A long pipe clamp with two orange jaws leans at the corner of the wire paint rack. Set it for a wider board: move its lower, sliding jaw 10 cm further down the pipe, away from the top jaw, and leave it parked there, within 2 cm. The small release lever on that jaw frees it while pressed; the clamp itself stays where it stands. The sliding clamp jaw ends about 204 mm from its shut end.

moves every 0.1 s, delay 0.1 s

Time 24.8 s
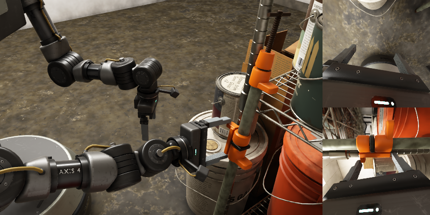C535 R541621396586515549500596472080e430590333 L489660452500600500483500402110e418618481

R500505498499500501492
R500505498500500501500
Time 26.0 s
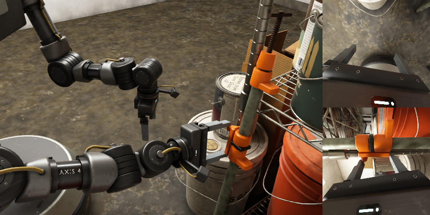C535 R541621396586515550500596471073e430590333 L489660452500600500483500402110e418618481

R495536495
R495540495
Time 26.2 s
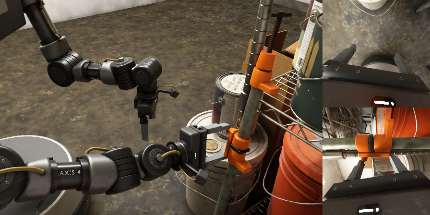C535 R541625396586515550500596471073e429592335 L489660452500600500483500402110e418618481

R495541495
R495540495
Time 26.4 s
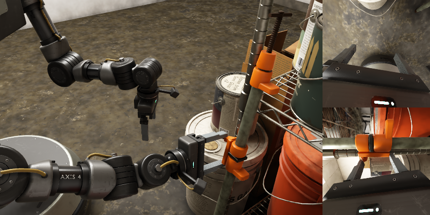C535 R540631395585514550501596472073e428594338 L489660452500600500483500402110e418618481

R495538495499501502500
R495533495
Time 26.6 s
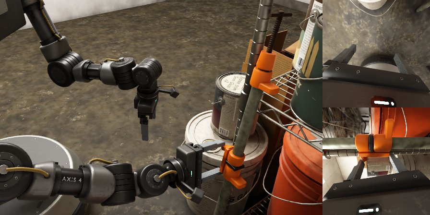C535 R540638394586513550501596472072e428596342 L489660452500600500483500402110e418618481

R496527496
R498518497
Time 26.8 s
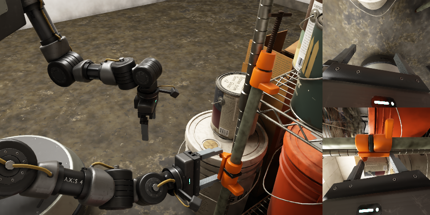C535 R539644394586513550502596472072e428598347 L489660452500600500483500402110e418618481

R498512497
hold
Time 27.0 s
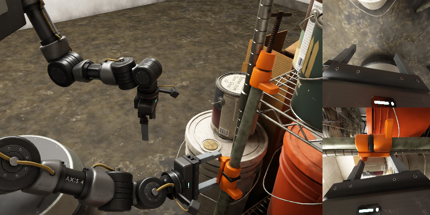C535 R538646394586513550502596472072e428598350 L489660452500600500483500402110e418618481

hold
R499504498499501503522
R500501498499501503533
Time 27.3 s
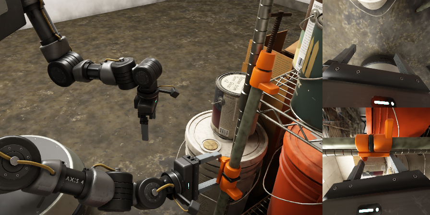C535 R538646394586513550502596472072e428598350 L489660452500600500483500402110e418618481

R500500498
R499502499
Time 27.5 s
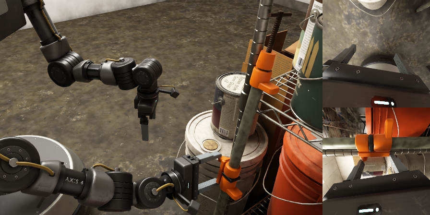C535 R539646394586513550501596472082e427598349 L489660452500600500483500402110e418618481

hold
R498499500
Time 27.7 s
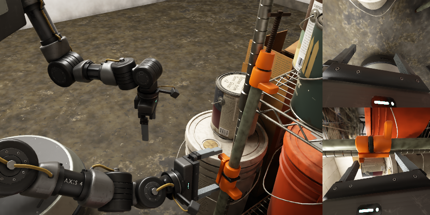C535 R538646393586515549499596472105e427598347 L489660452500600500483500402110e418618481

R490498494e494500481
R479497488e485502466
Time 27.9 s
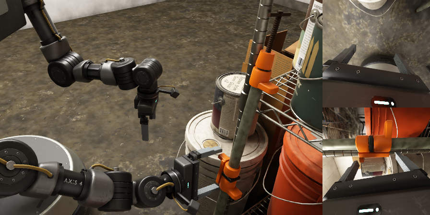C535 R538646393586515549499596471105e427598347 L489660452500600500483500402110e418618481

R468494480
R462493478
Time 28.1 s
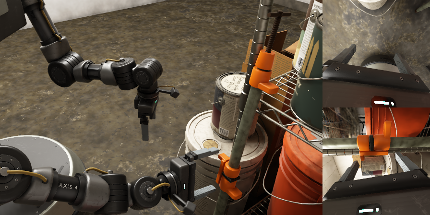C535 R536646392586516549499596471105e424599340 L489660452500600500483500402110e418618481

R465493479
R471494484
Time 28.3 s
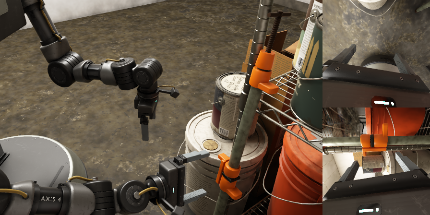C535 R527644386586516549499596471105e418599330 L489660452500600500483500402110e418618481

R484496491
hold
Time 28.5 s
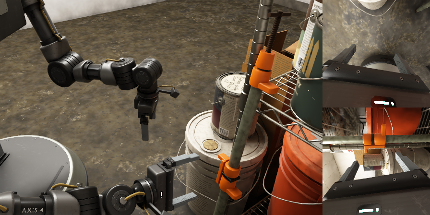C535 R521643383586516549499596471105e413599324 L489660452500600500483500402110e418618481

R499500500
hold
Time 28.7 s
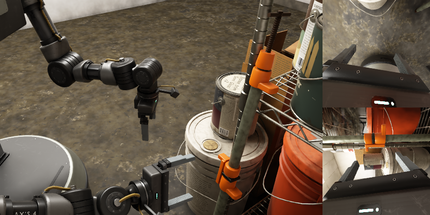C535 R519642382586516549499596471105e411599322 L489660452500600500483500402110e418618481

hold
hold
hold
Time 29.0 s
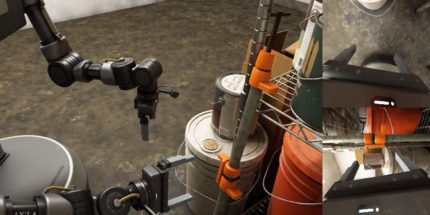C535 R519643382586516549499596471105e411599322 L489660452500600500483500402110e418618481

R501500499
hold
hold
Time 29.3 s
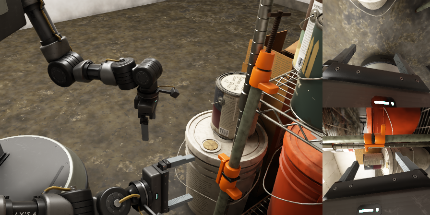C535 R519643382586516549499596471105e411599322 L489660452500600500483500402110e418618481

hold
hold
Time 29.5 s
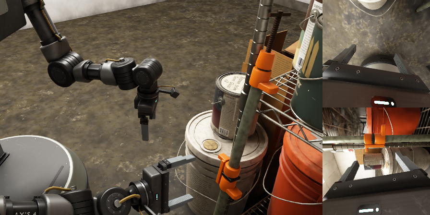C535 R519643382586516549499596471105e411599322 L489660452500600500483500402110e418618481

hold
hold
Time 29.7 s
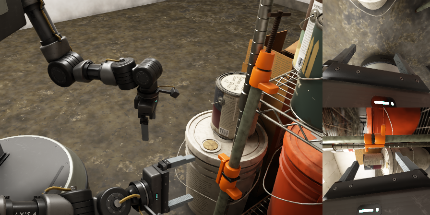C535 R519643382586516549499596471105e411599322 L489660452500600500483500402110e418618481

hold
hold
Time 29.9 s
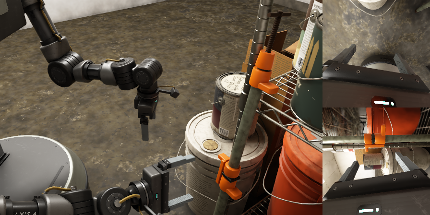C535 R519643382586516549499596471105e411599322 L489660452500600500483500402110e418618481

hold
hold
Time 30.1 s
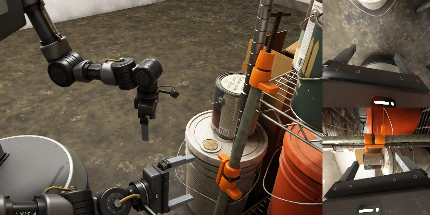C535 R519643382586516549499596471105e411599322 L489660452500600500483500402110e418618481

done
